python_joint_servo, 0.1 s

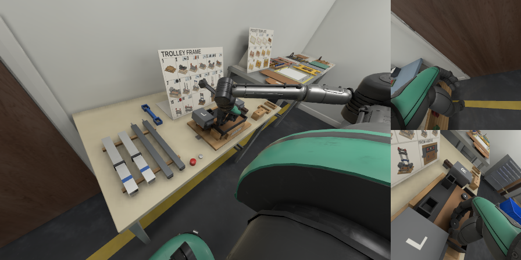R joints 40 103 -39 126 59 -90 121, 392 -493 826, 1 -1 -100, 5 -100 1, 21, tips 15 30 124, 24 66 125, 7 66 125, -10 41 57, -22 41 52. L joints -34 61 72 127 65 -86 33, 392 497 929, 0 0 -100, -90 -44 1, 31, tips 15 -24 125, 24 -70 125, 6 -70 125, -10 -40 66, -21 -39 60. Torso joints 156. Base. Head -42 34. Camera 172 -60 1198, 46 -55 -69, -65 -74 16
right.servo_j([0.692, 1.802, -0.686, 2.194, 1.023, -1.574, 2.104])
right.gripper.move(0.021)
right.move_thumb(0.015, 0.030, 0.124)
right.move_index(0.024, 0.066, 0.125)
right.move_middle(0.007, 0.066, 0.125)
right.move_ring(-0.010, 0.041, 0.057)
right.move_little(-0.022, 0.041, 0.052)
left.servo_j([-0.597, 1.063, 1.253, 2.224, 1.133, -1.505, 0.570])
left.gripper.move(0.031)
left.move_thumb(0.015, -0.024, 0.125)
left.move_index(0.024, -0.070, 0.125)
left.move_middle(0.006, -0.070, 0.125)
left.move_ring(-0.010, -0.040, 0.066)
left.move_little(-0.021, -0.039, 0.060)
torso.move(0.156)
base.move(0.000, 0.000, 0.000)
head.move(-0.732, 0.596)

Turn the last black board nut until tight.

right.servo_j([0.729, 2.052, -0.855, 2.286, 0.969, -1.072, 1.772])
right.gripper.move(0.026)
right.move_thumb(0.016, 0.028, 0.124)
right.move_index(0.024, 0.068, 0.125)
right.move_middle(0.007, 0.069, 0.125)
right.move_ring(-0.009, 0.041, 0.057)
right.move_little(-0.022, 0.040, 0.052)
left.servo_j([-0.597, 1.064, 1.252, 2.225, 1.132, -1.505, 0.572])
left.move_thumb(0.015, -0.023, 0.125)
left.move_ring(-0.009, -0.040, 0.066)
